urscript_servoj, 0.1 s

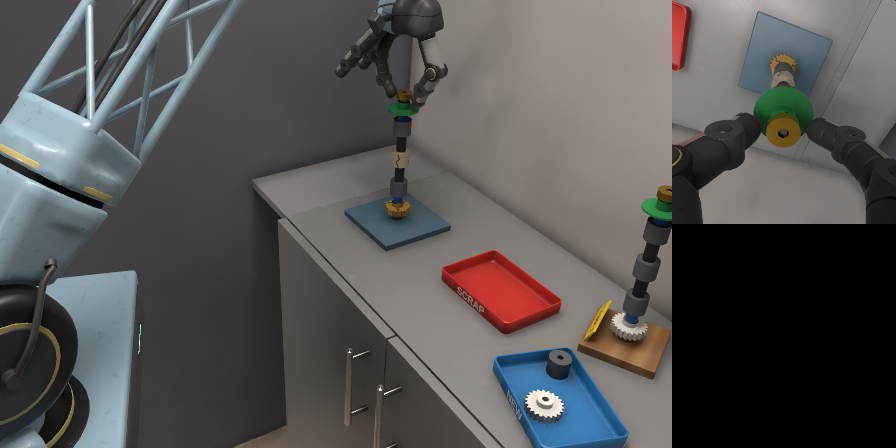R joints -39 44 15 65 -10 72 -72, 620 604 1074, 0 1 -100, -58 82 0, 37, tips 0 -31 176, 30 123 159, 0 29 178, -30 123 159. Torso joints 478. Camera 276 -498 1514, 17 83 -53, 98 -20 1
servoj([-0.6822, 0.7592, 0.2583, 1.1425, -0.1819, 1.2568, -1.2567])
rq_move(194)
set_thumb([0.000, -0.031, 0.176])
set_index([0.030, 0.123, 0.159])
set_middle([0.000, 0.029, 0.178])
set_ring([-0.030, 0.123, 0.159])
set_torso([0.478])

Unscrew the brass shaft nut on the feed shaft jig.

servoj([-0.7255, 0.7512, 0.1763, 1.1446, -0.1244, 1.2509, -0.8980])
rq_move(196)
set_index([0.030, 0.125, 0.157])
set_middle([0.000, 0.028, 0.178])
set_ring([-0.030, 0.124, 0.157])
